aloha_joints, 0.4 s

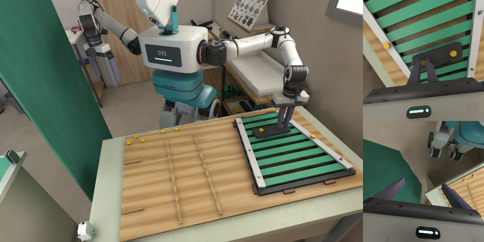R joints -11 130 38 124 -45 84 -130, 311 -250 266, 0 0 -100, 0 100 0, 128. L joints 83 136 -91 116 -88 83 10, 114 590 67, 0 0 -100, 50 -87 0, 18. Torso joints 263. Base. Camera 928 592 724, -64 -43 -64, -49 87 -10
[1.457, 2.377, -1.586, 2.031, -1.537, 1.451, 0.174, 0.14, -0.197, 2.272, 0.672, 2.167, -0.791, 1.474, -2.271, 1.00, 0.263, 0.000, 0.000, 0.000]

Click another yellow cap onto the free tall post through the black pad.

[1.456, 2.378, -1.585, 2.032, -1.537, 1.451, 0.174, 0.26, -0.197, 2.271, 0.672, 2.167, -0.791, 1.474, -2.271, 1.00, 0.263, 0.000, 0.000, 0.000]
